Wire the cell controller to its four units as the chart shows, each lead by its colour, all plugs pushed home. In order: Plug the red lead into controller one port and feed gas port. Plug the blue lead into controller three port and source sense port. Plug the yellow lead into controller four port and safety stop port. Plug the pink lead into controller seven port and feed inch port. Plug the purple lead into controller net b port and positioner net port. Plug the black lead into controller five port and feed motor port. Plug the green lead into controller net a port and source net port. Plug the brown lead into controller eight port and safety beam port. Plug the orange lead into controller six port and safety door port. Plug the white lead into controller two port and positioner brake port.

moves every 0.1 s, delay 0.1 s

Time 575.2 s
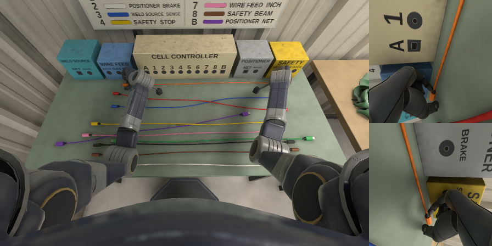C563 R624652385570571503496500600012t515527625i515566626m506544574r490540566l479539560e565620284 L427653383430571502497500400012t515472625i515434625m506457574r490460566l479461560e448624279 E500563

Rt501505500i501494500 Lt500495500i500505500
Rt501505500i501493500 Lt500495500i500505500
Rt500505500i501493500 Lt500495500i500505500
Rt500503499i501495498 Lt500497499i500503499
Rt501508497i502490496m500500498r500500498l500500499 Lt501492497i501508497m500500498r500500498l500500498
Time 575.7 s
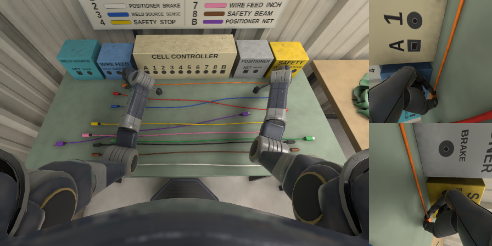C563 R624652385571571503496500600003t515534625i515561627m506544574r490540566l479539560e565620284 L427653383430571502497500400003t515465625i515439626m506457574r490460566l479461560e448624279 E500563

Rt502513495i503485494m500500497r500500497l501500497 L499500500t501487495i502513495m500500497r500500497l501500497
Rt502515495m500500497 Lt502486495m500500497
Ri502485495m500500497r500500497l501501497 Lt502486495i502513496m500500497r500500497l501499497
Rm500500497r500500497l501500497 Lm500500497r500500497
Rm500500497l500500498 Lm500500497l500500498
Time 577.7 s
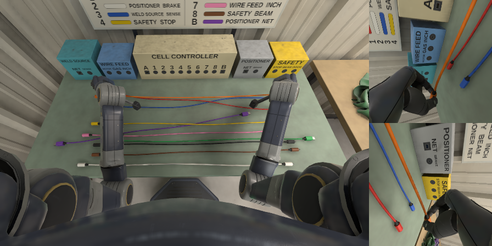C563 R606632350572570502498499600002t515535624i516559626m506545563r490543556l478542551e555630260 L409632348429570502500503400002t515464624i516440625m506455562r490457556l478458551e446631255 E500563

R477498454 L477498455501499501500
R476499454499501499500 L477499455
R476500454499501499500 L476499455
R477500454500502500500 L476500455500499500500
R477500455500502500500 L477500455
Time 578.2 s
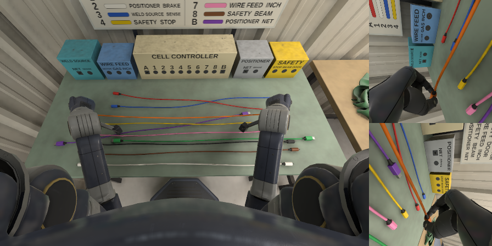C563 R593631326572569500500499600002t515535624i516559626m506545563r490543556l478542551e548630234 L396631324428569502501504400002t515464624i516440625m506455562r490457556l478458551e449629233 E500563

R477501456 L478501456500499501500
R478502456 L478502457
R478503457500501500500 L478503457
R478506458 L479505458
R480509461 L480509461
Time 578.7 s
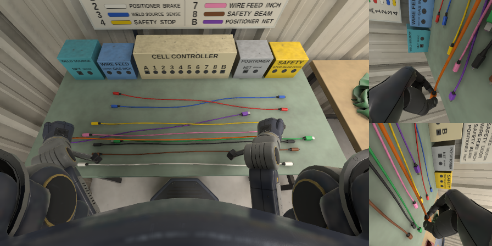C563 R580633302572569500502499600002t515535624i516559626m506545563r490543556l478542551e546617204 L384633300428569502502504400002t515464624i516440625m506455562r490457556l478458551e458622214 E500563

R484517468 L484517469499500499500
R488526477499499501500 L488525478498500499500
R494532488499498501500t502512496i502488496 L494531489497500499500
R499532497499498501500t502508498i501493498 L498532497497501499500
R501527500t502507498i501494498m500500501r500500501 L501526501
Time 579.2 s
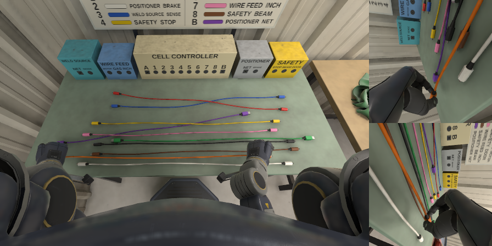C563 R574645289572570500500499600003t515535624i516559626m506545563r490543556l478542551e547599187 L377645288429570500501501400002t515464624i516440625m506455562r490457556l478458551e461614204 E500563

R501519500500499501500t501505499i501495499 L501519501500500499500t501490497i502510497
R500510500t500502499i500498499r500499500 L500510500t500497499i500503499
Rt499499500i500500499m500500499r500500499 Lt500501500i500499500
Rt500498500i500502500 L501500500t500502500i499498500
Rt500497500i500503500 Lt500503500i500497500
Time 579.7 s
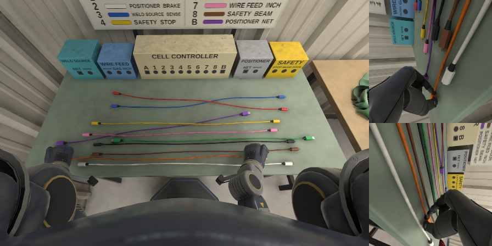C563 R574652289571571501499499600005t515533625i515561625m507545563r490542556l478542551e548599187 L377652288429571500501500400004t515466624i515438626m506455562r490457556l478458551e461614203 E500563

Rt500496500i500504500 Lt500504500i500496500
Rt500496500i500504500m500499505r500500503l500499501 Lt500505500i500497500m500501505r500502504l501502503
Rm500499504r500499504l501498505 Lm500501504l501503505
Ri499501500m500499508r500498507l500499504 Lm500501508r500502507l500501503
Rm500500505r500499504l500499503 Lm500500505r500500504l500501505
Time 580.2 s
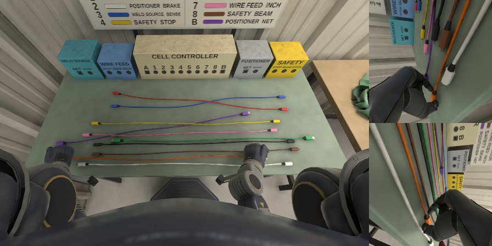C563 R574652289571571501499500600012t515528625i516566626m507544566r490542559l478540554e548599187 L377652288430571500501500400011t514471624i515434626m506456566r490459559l478460554e461614203 E500563

R500498500r500501503l500500502 L500498500m500500503r500500504
R500489500m500500502r500500502 L500488500m500500502l501501504
R500479500m500500502r500500502l501500502 L500478500m500500502r500500502
R500474500 L500474500m500500502
R501475500m499500502r500499501l500500502 L501475500m500500502r500501501
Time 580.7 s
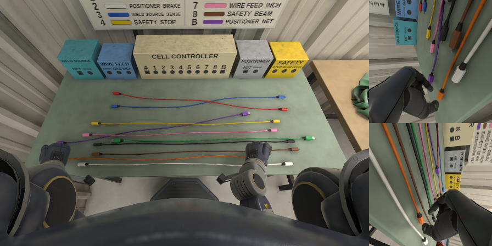C563 R574646289571571501499499600012t515528625i515566626m507544572r490541564l478540558e548598186 L377646288430571500501500400011t515472624i515434626m507457572r490459565l479461559e460614203 E500563

R501484500r500499501 L501484500m500500502r500501501
Rm500500502l500500501
Rm500500501r500500501
hold
R500500500
hold
R503498506 L503497507500501500500
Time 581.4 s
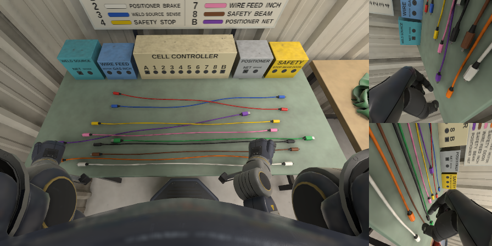C563 R574640289571571501499500600012t515528625i515566626m506543574r490540566l478540559e548598186 L377640288430571500501500400011t515472624i515434626m507457574r490460566l479461559e459615204 E500563

R509495515501501498500 L510494520501502500500
R514493524502502497500 L516492532503504501500
R518492531503502497500 L520490539504505501500
R520491533503502497500 L522489544503505500500
R520490533502502498500 L523489545502504500500
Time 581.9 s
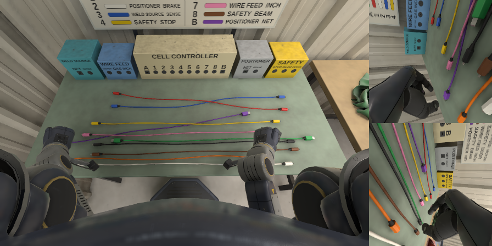C563 R581637301574567501502496600012t515528625i515566626m506543574r490540566l478540559e547609195 L385636303429570507495504400011t515472624i515434626m507457574r490460566l479461559e457619210 E500563

R521491533501502499500 L523490545501504500500
R521492532 L522492545500503500500
R521493531 L522493546499502500500
R522494531500501501500 L523494546498502500500
R523495530500501502500 L523495546497501500500
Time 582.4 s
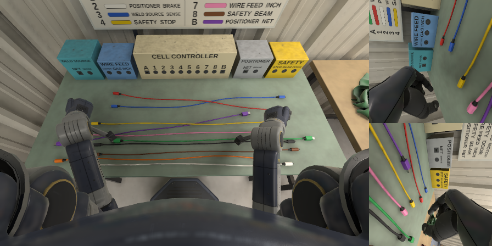C563 R592632319575566500504495600012t515528625i515566626m506543574r490540566l478540559e547625219 L397632329429570511489504401011t515472624i515434626m507457574r490460566l479461559e450629230 E500563

R523496529499500502500 L522496546496501500500
R523498529499500502500 L522499546497501499500
R522501530499501503500 L523502545498502499500
R521506529499501502500 L522507543499502500500
R520511527499501501500 L520512540501503500500
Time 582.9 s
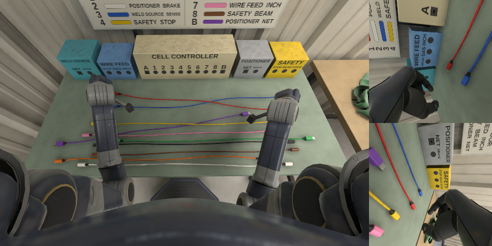C563 R605632336571570497506498600012t515528625i515566626m506543574r490540566l478540559e550631243 L410632354430571508487498401011t515472624i515434626m507457574r490460566l479461559e447631256 E500563

R516513523499501501500 L517514534502503500500
R512512518 L513513526502502500500
R508508511500501500500 L509509516502502500500
R503503504 L504504506
R500500500
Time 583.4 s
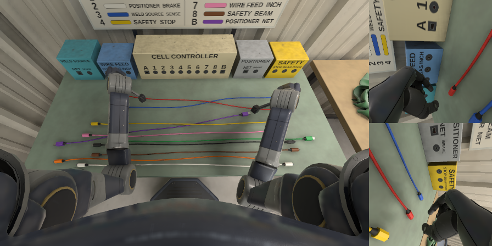C563 R612638346570571494508501600012t515528625i515566626m506543574r490540566l478540559e553631255 L417638369430571512483500401011t515472624i515434626m507457574r490460566l479461559e447629266 E500563

hold
hold
hold
R499511499 L500512499
R499523499 L501524499
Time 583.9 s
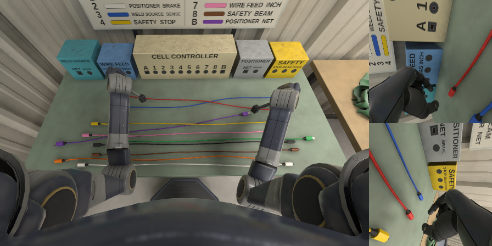C563 R612639346571571494508500600012t515528625i515566626m506543574r490540566l478540559e553631256 L417639370430571512483500401011t515472624i515434626m507457574r490460566l479461559e447629266 E500563

R500526499 L501527499
R500523499 L501523499
R500519499 L501519498
R499514498 L501514499
R499507498 L500507499
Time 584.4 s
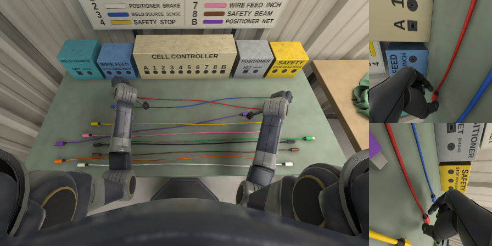C563 R612652346571571494508500600012t515528625i515566626m506543574r490540566l478540559e552631252 L418652369430571512483500401011t515472624i515434626m507457574r490460566l479461559e447630262 E500563

L499502499
R500501499 L499501499499500499500
Rt501505500i501494500 Lt500496500i500505500
hold
Rt501506500i501493500 Lt501496500i501506500
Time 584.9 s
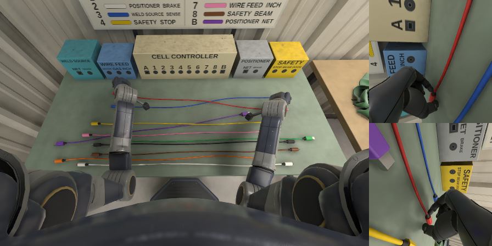C563 R612652346571570494508500600009t515530625i515565626m506543574r490540566l478540559e552631251 L418653370431571512483500401009t514470624i515435626m507457574r490460566l479461559e447630262 E500563

Rt500505500i501492499 Lt501496500i501507499
Rt500505500i501491499 Lt500496500i501508499
Rt500501500i501495499 Lt500496500i501507499
Rt501506498i502491497m500500499r500500499 Lt501498499i501505498
Rt501512496i502486495m500500497r500500497l501500498 Lt501493497i502510496m500500498r500500498l500499499
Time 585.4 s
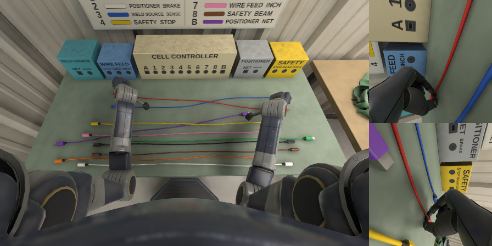C563 R612652346571570495508499600003t515534625i515560627m506543574r490540566l478540559e551631251 L418653370431571512483500401003t515466625i515440626m507457574r490460566l479461559e447630262 E500563

Rt502515494i503484494 Lt501488496i502514495m500500497r500500497l501500497
Rt502514495m500500497r500500497l501501497 Lt501487496m500500497
Rt502514495i503484494m500500497r500500497 Li502513496m500500497r500500497l501499497
Rm500500497l501500498 Lm500500497r500500497l501499497
Rm500500497r500500497l500500498 Lm500500497
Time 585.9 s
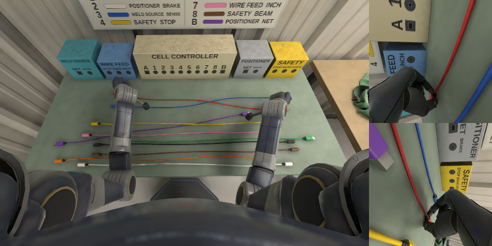C563 R612652346571570495508499600002t515535624i516559626m506544570r490540562l479540556e551631251 L418653370431571512483500401002t515466624i516441625m507456570r490460562l479460556e447630262 E500563

Lm500500497r500499497l500500498
Rt501514496m500500497r500501497l500500498
R500499498 L500499498m500500497r500499497l500500498
R497487498m500500497r500501498l500501498 L501487497
R495473496500500500500 L502473495t502489497i502511497m500500497r500499498l500499498
R494471487501498499500t502513496i502486496m500501498r500501498l500501498 L504471483501501500500t501493498i501506498m500499498
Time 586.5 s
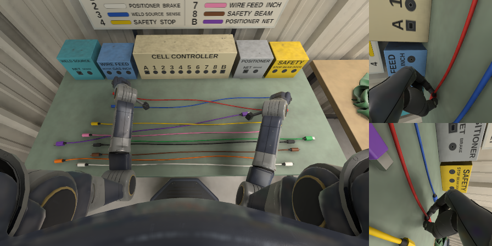C563 R612650346571571494508500600002t515534625i516559626m506544565r490541558l479541553e552631251 L418651369431571511483500401002t515466624i516441625m507456565r490459558l479460552e447630262 E500563

R495477477501497499500t501509497i501491497m500501498 L504477467501503500500t501495498i501505498r500498500l500499500
R497484469501496500500i501492498m500501499r499501499 L503484455500503500500t501494498i501506498m500500501r500499501
R497489466501495500500t501508498m500500501r499501501l500500501 L503489450500503501500t501493498i501508498m500500501r500499500
R497493465500495500500 L503493448500503501500t501491498i501509497m499500500
R496494465500495500500r500500501 L503494447500504501500t501490497i502511496
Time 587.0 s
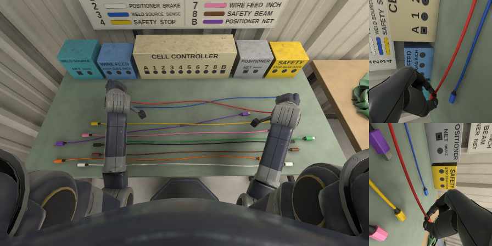C563 R609639334571570500501498600003t515534624i516559626m506545563r490542556l478542551e549631240 L420639351431571516478501402003t515466624i516441626m507456564r490457557l478459552e446631247 E500563

R487492467500492500500m500500501r500500501 L503492448500507501500t501488497i502512496m500500499r499500499l500499499
R475490471500488499500l501499501 L502490452499509501500t501487496i502512496
R462487483499485498500 L500487466499511501500
R453486496498484498500t501510497i501490497l501500500 L499485483499513501500
R450487507498484499500t501511496i501488496m500500499r500500499l500501499 L499486498498514501500t501490497i502511497m500499499
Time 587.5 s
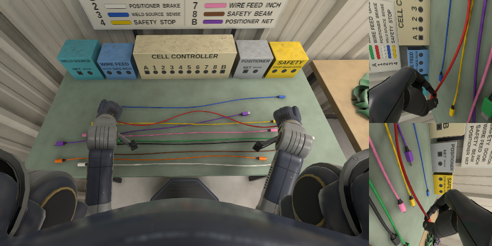C563 R598634319571569514482499598003t515534625i516559626m506545565r490542558l478541553e543625220 L422634327433570526464500407002t516466624i516441625m507455563r490457556l478458551e445625219 E500563

R451488513498485499500t502513496i502487496r500500498 L499487507498513501500t500494498i501507498
R452488517499486498500t502511496i502488496m500500498 L499487512499512502500t500495498i500505498m500500501l501501501
R452488519499486498500t501509497i501490497r500501499l500500499 L498487514499512502500r500500501
R452488519499486498500t501507498i501492498m500500499l501500500 L498487515499512501500m500501502
R452489519499486498500t501508498m500500501r500500501 L498487516499512501500r500501501l500500501
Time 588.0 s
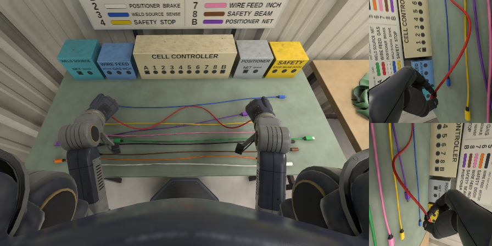C563 R570627327567567532455502589003t516534624i516559626m506545563r490543556l478542552e549626220 L421627330439569540442496419003t515466624i516441625m507455564r489457557l478459552e446628225 E500563

R453490519499486498500m500500502l501499501 L498489517499512501500
R453491518499486498500 L498490517499512501500r500500501
R452492518499486499500 L497491516499511502500m500500501
R452493518499486499500 L497493516499511502500
R451495518499486499500i501491497r500500501 L498495516499512501500
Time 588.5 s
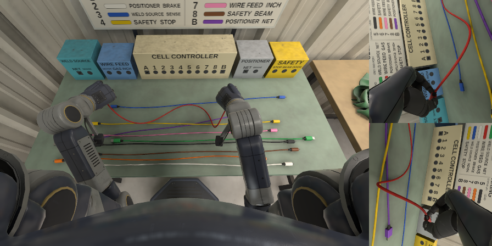C563 R543622338559565548433507574003t515534624i516559626m507545565r490543557l479541552e553631239 L421621340448568552425493434003t515466624i516441625m507456565r490458558l478459552e448631246 E500563

R451497518499486499500 L498497515499511501500
R452499517499486499500 L497498515500511502500
R452501516499485499500t501511497i501491497r500500499 L498500515500511502500
R452504516498485499500t502512496i502489496m500500499l500501499 L498504515499510501500
R452506516498485499500t502513496i502488496r500500498 L498506515499510501500
